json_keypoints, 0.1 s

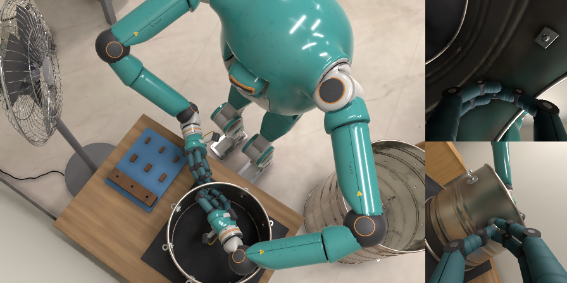R 422 137 133, 48 87 8, 35 -28 89, 0, tips 0 -9 142, 12 5 146, -12 -2 143. L 436 158 134, -29 -88 -38, 46 -47 75, 2, tips 0 11 129, 12 -1 128, -12 -16 131. Base. Camera 644 344 1253, -27 -24 -93, -74 68 4
{"right": {"points": [364.6, 32.1, 123.3, 418.5, 139.7, 124.3, 425.5, 134.2, 142.2], "thumb": [0.0, -9.4, 142.3], "index": [11.5, 5.3, 145.7], "middle": [-11.5, -2.3, 142.9]}, "left": {"points": [470.3, 264.2, 178.7, 441.0, 153.1, 142.1, 430.7, 163.6, 125.3], "thumb": [0.0, 11.0, 129.4], "index": [11.5, -0.9, 127.5], "middle": [-11.5, -16.0, 130.9]}, "base": [0.0, 0.0, 0.000]}

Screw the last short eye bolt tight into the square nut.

{"right": {"points": [357.6, 36.6, 121.2, 412.4, 143.8, 125.1, 426.0, 134.5, 137.4], "thumb": [0.0, 6.6, 134.3], "index": [11.5, -14.7, 135.7], "middle": [-11.5, -12.8, 136.6]}, "left": {"points": [469.1, 263.4, 178.5, 439.4, 152.9, 141.1, 430.2, 162.3, 126.1], "thumb": [0.0, 3.6, 124.4], "index": [11.5, -1.6, 127.6], "middle": [-11.5, -6.4, 126.9]}}
